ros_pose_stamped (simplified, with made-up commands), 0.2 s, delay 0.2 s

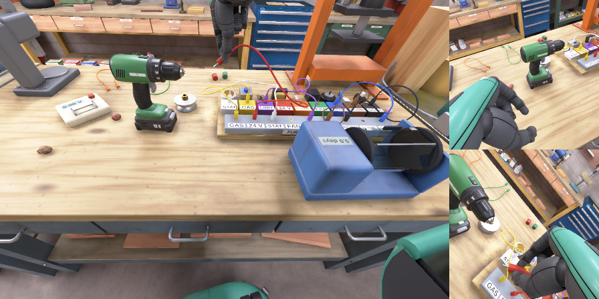R 526 -123 265, 6 -5 -100, 100 7 5, 1, tips 18 35 124, 16 57 126, 6 45 63, -10 43 56, -22 42 51. L 426 297 280, -16 -45 -88, -95 31 1, 10, tips 15 -29 124, 15 -65 126, 7 -43 74, -10 -40 66, -22 -39 59. Base. Head -14 40. Camera 134 -21 399, 66 -19 -73, -25 -97 3
right_pose: {position: {x: 0.5263, y: -0.1235, z: 0.2645}, orientation: {x: 0.683, y: 0.730, z: -0.001, w: 0.040}}
right_gripper: {position: 0.0014}
right_thumb: {thumb_x: 0.0180, thumb_y: 0.0350, thumb_z: 0.1243}
right_index: {index_x: 0.0158, index_y: 0.0573, index_z: 0.1261}
right_middle: {middle_x: 0.0063, middle_y: 0.0453, middle_z: 0.0629}
right_ring: {ring_x: -0.0101, ring_y: 0.0428, ring_z: 0.0562}
right_little: {little_x: -0.0221, little_y: 0.0421, little_z: 0.0510}
left_pose: {position: {x: 0.4262, y: 0.2972, z: 0.2797}, orientation: {x: 0.570, y: -0.784, z: 0.141, w: 0.202}}
left_gripper: {position: 0.0102}
left_thumb: {thumb_x: 0.0154, thumb_y: -0.0287, thumb_z: 0.1241}
left_index: {index_x: 0.0151, index_y: -0.0648, index_z: 0.1258}
left_middle: {middle_x: 0.0066, middle_y: -0.0432, middle_z: 0.0737}
left_ring: {ring_x: -0.0103, ring_y: -0.0403, ring_z: 0.0657}
left_little: {little_x: -0.0217, little_y: -0.0389, little_z: 0.0594}
base: {forward: 0.0000, left: 0.0000, turn_left: 0.000}
head: {pan: -0.250, tilt: 0.702}

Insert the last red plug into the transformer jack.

right_pose: {position: {x: 0.5730, y: -0.2122, z: 0.2781}, orientation: {x: 0.660, y: 0.735, z: -0.079, w: 0.137}}
right_gripper: {position: 0.0000}
right_thumb: {thumb_x: 0.0185, thumb_y: 0.0464, thumb_z: 0.1204}
right_index: {index_x: 0.0177, index_y: 0.0454, index_z: 0.1219}
right_middle: {middle_x: 0.0062, middle_y: 0.0453, middle_z: 0.0632}
right_ring: {ring_x: -0.0102, ring_y: 0.0430, ring_z: 0.0560}
right_little: {little_x: -0.0213, little_y: 0.0417, little_z: 0.0515}
left_pose: {position: {x: 0.4260, y: 0.2970, z: 0.2801}, orientation: {x: 0.570, y: -0.784, z: 0.141, w: 0.202}}
left_gripper: {position: 0.0105}
left_thumb: {thumb_x: 0.0153, thumb_y: -0.0287, thumb_z: 0.1241}
left_index: {index_x: 0.0150, index_y: -0.0641, index_z: 0.1258}
left_middle: {middle_x: 0.0065, middle_y: -0.0432, middle_z: 0.0739}
left_ring: {ring_x: -0.0105, ring_y: -0.0406, ring_z: 0.0649}
left_little: {little_x: -0.0207, little_y: -0.0389, little_z: 0.0587}
base: {forward: 0.0000, left: 0.0001, turn_left: 0.000}
